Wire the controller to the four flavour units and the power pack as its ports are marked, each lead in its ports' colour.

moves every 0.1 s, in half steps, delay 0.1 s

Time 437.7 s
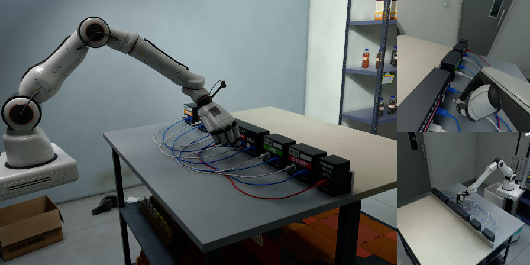C516 R532612577533593518537505407000t522552676i523582678m510563591r486560581l469559574e412499563

R520498514
R519496512t501506499i501494499l501500501
R514496510t501505499i501495499
R511498507
R508498504t500505498
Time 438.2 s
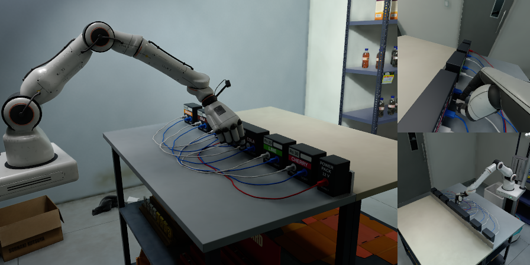C516 R538611581533593518537505407000t522552677i523582678m510563592r486560582l470559574e415503564

R505498502
R503496503
R503498501
hold
R500498500
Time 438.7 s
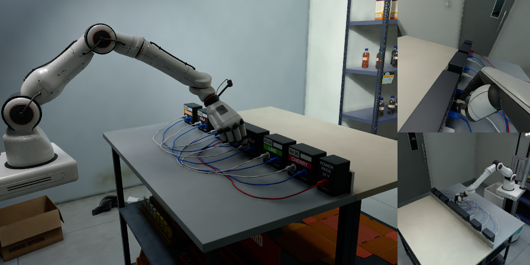C516 R539612581533593518537505407000t521552676i523582678m510563592r486560582l470559575e416504565

Rt502506499i501494498
Rt502507498i501492498m500501499r499501499l500500499
Rt502510497i501490497
Rt502515495i502485495m500501498r500501498
R501500502t503517494i503482493l500501499
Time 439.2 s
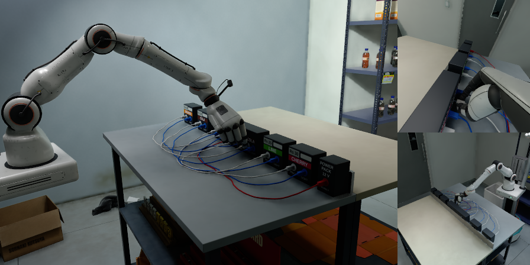C516 R539611581533593518537505407000t521552676i523582678m510564591r485560581l469559574e416504565

R503500503
R504500505t503517495
R505500507499500498500i503483494r499501499l501500499
R505500507m500500499
R507502508
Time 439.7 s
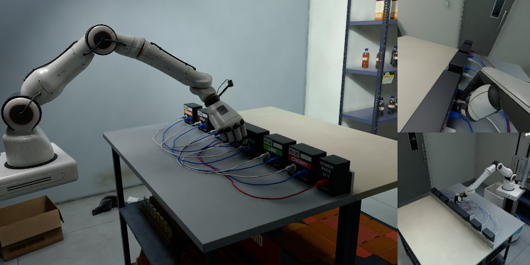C516 R540612582533593517537504407000t520553676i523581678m510564590r486561580l469560572e417505565

R507502508
R507502506
R509500507
hold
Rt506517495
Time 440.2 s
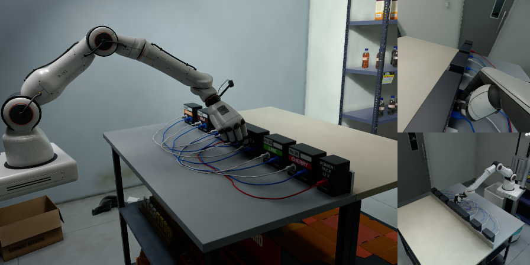C516 R541612582533593517536504407000t519553676i523582678m510564589r485561580l469560572e417506566

hold
hold
R503500501t503508497i502491497
R497500499t499500500i500499500l500500501
R499500498t500499500i500501500l500500501
R497500499t499499500i499501500l501500500
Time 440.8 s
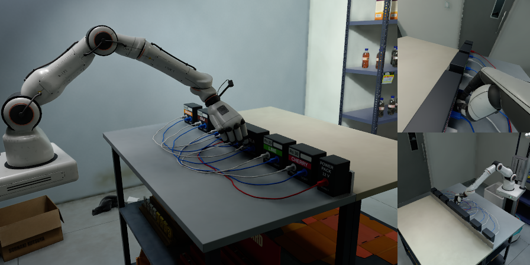C516 R541612582534592517537504407000t519552676i522583678m510564589r485561580l468559573e417506565

R490502495t500498500i500502500l501500500
R481502490
R476502488
R476502488
R485504493t500498500m500499502r500499502l500499501
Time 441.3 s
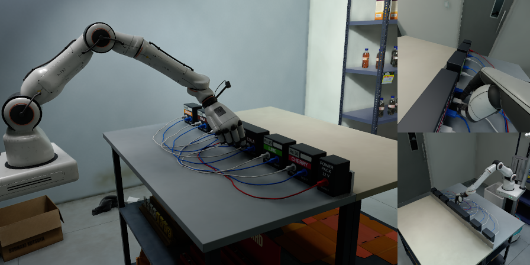C516 R537613581534592518537504407003t519550676i523585678m510564589r485561580l469560572e415503565

R492510496t501498500m500500503r500500505l500499502
R497508497m499498510r501499506l500498504
R497502499t502499500m499499506r501495507l501497508
Rm499499510r500497508l501499505
Rm500500508
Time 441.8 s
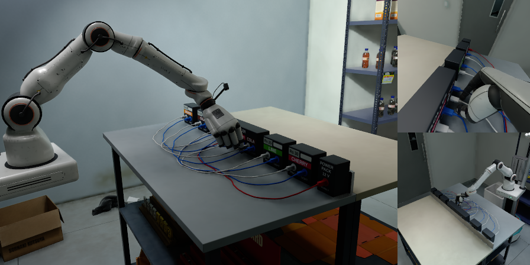C516 R536614580534592518537504407004t521548676i523585678m509562598r486557589l469556580e415502564

Rt500503500i500497500r500500505l501499505
Rt500504500i500495500
Rt500504500i500494500m500500501
Rt500504500i500494500
Rt500504500i501494500
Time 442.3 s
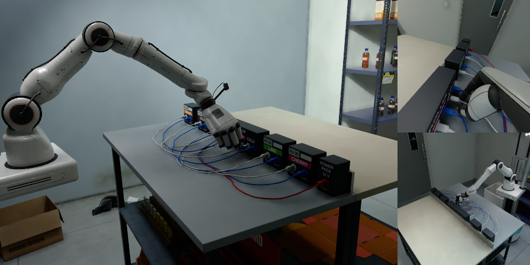C516 R536614580534593518537504407000t521552676i523580679m509562605r486557594l470555585e415502564

Rt500504500i501494500
Rt500504500i500498499
Rt500507498i501490497m500500499r500500499l501500499
Rt501516495i503482494m500500496r500500496l501501496
Rt502523492i504477491m500499495
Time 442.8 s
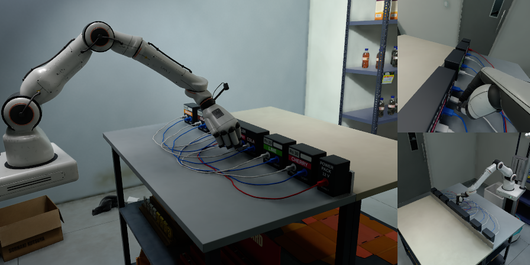C516 R536614580534593517537504407000t521553677i523575679m509562605r486557593l470555584e415502564

Rm500500495r500500496l501501496
Rt502524492m500500495r500500496l501501496
R499496503m500500496r500500496
R501494502m500500496r500501496l500501497
R503492503i504477491m500500496r499501496l500501497
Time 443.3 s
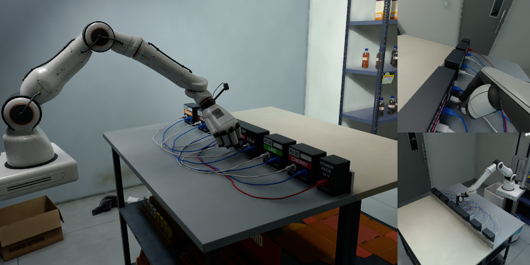C516 R536614580534593517537504407000t521555677i523575679m509562597r487557587l470557578e415502564

R506492504
R509492507500498500500m500500496r499501496l500501497
R510492509
R512492510m500501497l500501497
R513492512m500502498r500502498
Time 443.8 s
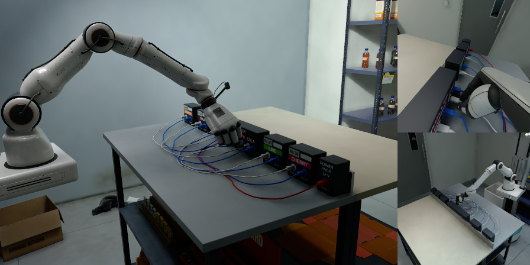C516 R536613580532593517537504407000t519556677i523577679m509562591r486558581l469559573e415503565

R514492514
R513490517
R514488514m500501499r499502499
R514490510
R515492507
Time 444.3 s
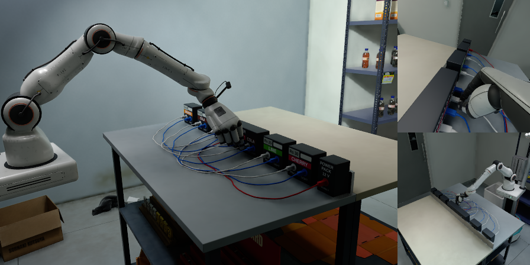C516 R537613581532593517536504407000t519558676i523578680m509564589r485561579l469559572e416504565

R516494509
R516494513
R516496515
R516494515
hold
hold
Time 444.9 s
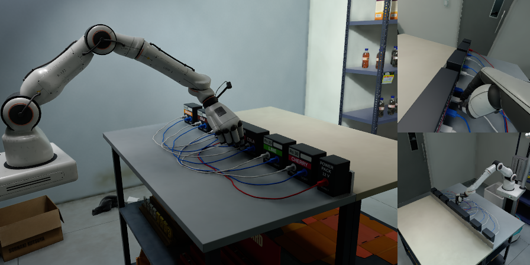C516 R538613581532593516536504407000t519558676i523578680m509565589r485561579l469559572e416505565

R507496506t504516495i504477492m500499501r500500501l500500501
R497498497t504505497i502490496m500497505r501497504l501500504
R497500497t503493500i500503498m500499509r500499507l501497509
Rt502489500i499512500m500499509r500498508l501497510
Rt501489501i499511499m500500506
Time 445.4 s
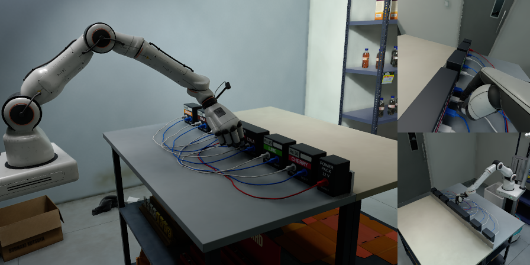C516 R537614581533593517537504407000t521552676i523581678m509563597r486559586l469556580e415504565

R500492500t500493501m500500503r500500503l501498504
R504484505i500501499m500500503r500500503l501500502
R509472512i500499500m500500503r500500503l501500502
R493462505i500498500m499500503r500500503
R473454491t501496501m499500503r500499502
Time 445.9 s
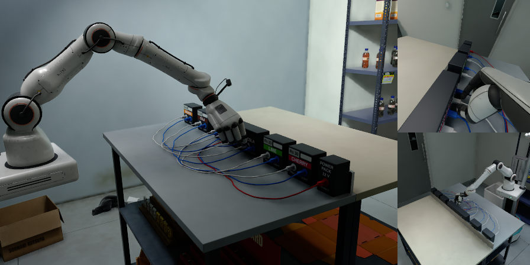C516 R538608582533593517538504407007t521546677i522587678m509562603r486558592l470556585e414502565

R452446475t500499500r500499502
R441442469t500501500m500500502
R431442464
R428446463
R426448462
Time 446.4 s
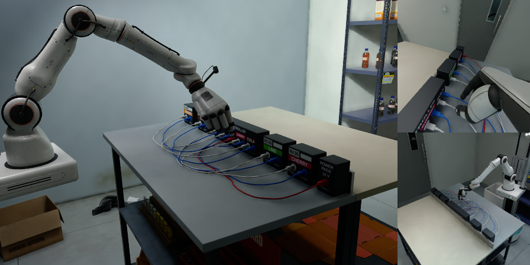C516 R522594574534592518538504408007t522546677i522587678m509562605r486557594l470556585e398486557

R427452463
R434458465
R446468471
R460476479
R471482485
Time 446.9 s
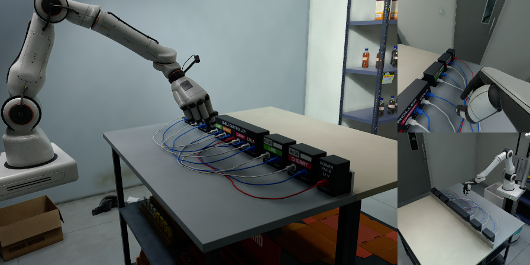C516 R506583566534592518538504408007t522546677i522586678m509562605r486557594l470556585e382477550

R484492491
R494498496
hold
hold
hold
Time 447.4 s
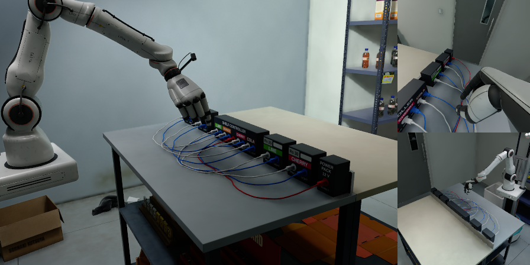C516 R504582565533593518538504407007t522546677i522587678m509562605r486557594l470556585e380476550

hold
hold
hold
hold
hold
